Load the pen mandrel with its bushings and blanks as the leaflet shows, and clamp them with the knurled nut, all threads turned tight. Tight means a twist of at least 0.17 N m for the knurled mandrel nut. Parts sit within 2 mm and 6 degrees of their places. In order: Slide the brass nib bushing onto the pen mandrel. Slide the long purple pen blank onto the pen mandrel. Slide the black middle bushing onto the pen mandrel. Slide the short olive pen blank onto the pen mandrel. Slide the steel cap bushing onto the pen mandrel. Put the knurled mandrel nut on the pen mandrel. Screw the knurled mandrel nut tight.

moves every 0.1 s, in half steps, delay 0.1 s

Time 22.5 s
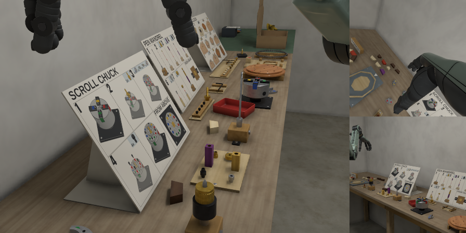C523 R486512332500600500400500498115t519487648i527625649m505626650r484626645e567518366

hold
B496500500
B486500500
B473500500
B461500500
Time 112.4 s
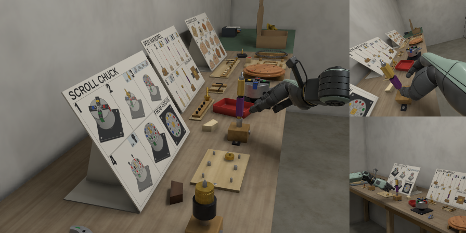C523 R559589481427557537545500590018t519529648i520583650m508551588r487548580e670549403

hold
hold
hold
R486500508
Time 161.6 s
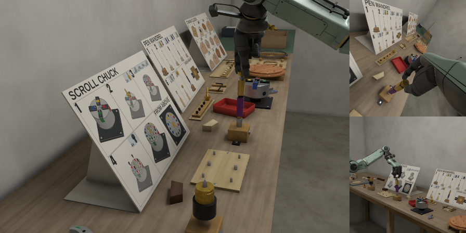C523 R548562487500600501518499598003t510539649i530569650m508554583r487550575e621533424

Rt512513496i495489496
Rt510514496
Rt503500499i497501500
Rt502497499i499504500
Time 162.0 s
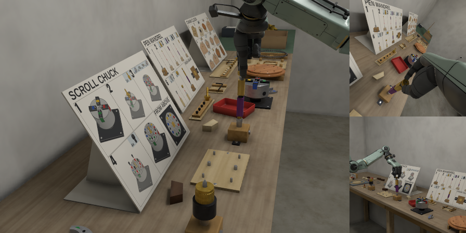C523 R548562487500600501518499598008t518535649i522572650m508554583r487550575e621533424

Rt501496500i500505500
Rt497497500i503504500
R500500500t491500500i509500500
Rt485505500i513495500
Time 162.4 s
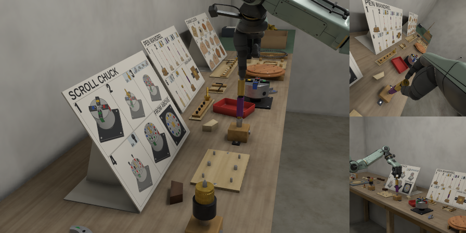C523 R548562487500600501518499598014t519532648i522577650m508554583r487550575e621533424

Rt486508500i514492500
Rt492509500i507492500
Rt502511499i500490498
Rt509513499i493487497
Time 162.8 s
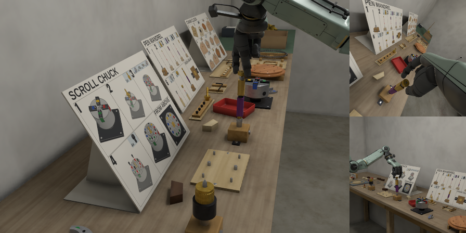C523 R548562487500600501518499598005t503538648i538570650m508554583r487550575e621533424

Rt511513499i493487496
Rt512508499i495492497
Rt512507499i495492497
Rt513507498i495492496
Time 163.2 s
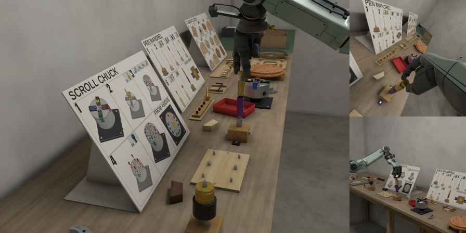C523 R548562487500600501518499598000t505542649i534565650m508554583r487550575e621533424

Rt513509498i494492496
Rt513510497i494491495
Rt513511496i494491495
Rt513512496i495489496
